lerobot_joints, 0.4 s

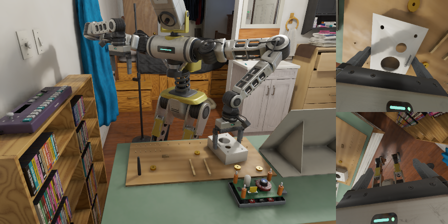R joints 110 41 -85 123 -68 96 -96, 320 -118 327, 0 0 -100, 0 -100 0, 110. L joints 49 105 -92 126 -110 51 86, 209 428 54, 0 1 -100, 84 -54 0, 110. Torso joints 420. Base. Camera 1013 748 569, -71 -58 -40, -63 78 0
{"right_j1.pos": 110.0, "right_j2.pos": 40.6, "right_j3.pos": -85.4, "right_j4.pos": 123.1, "right_j5.pos": -67.5, "right_j6.pos": 96.1, "right_j7.pos": -95.6, "right_grip.pos": 100, "left_j1.pos": 49.1, "left_j2.pos": 104.5, "left_j3.pos": -92.2, "left_j4.pos": 126.4, "left_j5.pos": -110.2, "left_j6.pos": 51.1, "left_j7.pos": 86.1, "left_grip.pos": 100, "t1.pos": 420.0, "forward.pos": 0.0, "left.pos": 0.0, "turn_left.pos": 0.0}

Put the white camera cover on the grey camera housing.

{"right_j1.pos": 110.0, "right_j2.pos": 40.6, "right_j3.pos": -85.4, "right_j4.pos": 123.1, "right_j5.pos": -67.5, "right_j6.pos": 96.1, "right_j7.pos": -95.6, "right_grip.pos": 100, "left_j1.pos": 49.0, "left_j2.pos": 104.5, "left_j3.pos": -92.2, "left_j4.pos": 126.4, "left_j5.pos": -110.2, "left_j6.pos": 51.1, "left_j7.pos": 86.1, "left_grip.pos": 87, "t1.pos": 420.0, "forward.pos": 0.0, "left.pos": 0.0, "turn_left.pos": 0.0}
